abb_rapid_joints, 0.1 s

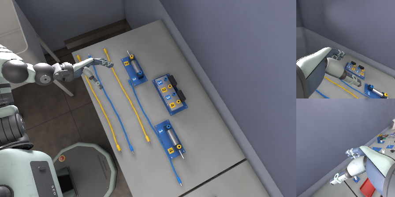R joints 169 69 63 138 80 23 57, 463 -293 441, 84 46 -30, 50 -86 8, 81, tips 13 -10 103, 18 89 104, 3 90 105, -11 90 102. L joints 163 75 61 140 71 13 47, 459 249 360, 62 -63 -47, -67 -73 9, 81, tips 13 10 103, 18 -89 104, 3 -89 105, -11 -90 102. Torso joints 686. Base. Camera 447 -76 1009, 17 26 -95, 91 -42 5
T_ROB_R: MoveAbsJ [169.1,68.9,63.1,138.2,80.3,22.9,56.5], vmax, fine, tool0;
T_ROB_R: g_MoveTo 80.6;
T_ROB_R: Set_thumb [12.5,-10.3,103.3];
T_ROB_R: Set_index [17.8,89.0,104.3];
T_ROB_R: Set_middle [3.3,89.6,105.3];
T_ROB_R: Set_ring [-10.6,89.9,102.2];
T_ROB_L: MoveAbsJ [162.9,74.5,61.1,140.1,71.4,12.9,47.0], vmax, fine, tool0;
T_ROB_L: g_MoveTo 80.6;
T_ROB_L: Set_thumb [12.6,10.3,103.3];
T_ROB_L: Set_index [17.8,-89.0,104.3];
T_ROB_L: Set_middle [3.4,-89.5,105.3];
T_ROB_L: Set_ring [-10.6,-90.1,102.1];
Set_torso [685.9];
Set_base [0.0,0.0,0.0];

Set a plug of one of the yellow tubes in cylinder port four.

T_ROB_R: MoveAbsJ [169.0,69.2,63.0,138.0,80.1,23.1,56.0], vmax, fine, tool0;
T_ROB_L: MoveAbsJ [162.8,74.0,61.1,140.0,71.2,13.0,47.3], vmax, fine, tool0;
Set_base [-0.4,0.8,0.0];
